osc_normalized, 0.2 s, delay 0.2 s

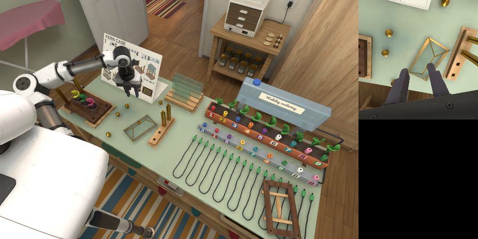R 651 0 210, 0 0 -100, 22 -98 0, 34. Base. Camera 118 -395 916, 54 15 -83, 29 -96 1

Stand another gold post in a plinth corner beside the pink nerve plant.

[-0.041, -0.292, -0.015, 0.007, -0.004, -0.216, 0.39, 0.000, 0.000, 0.000]
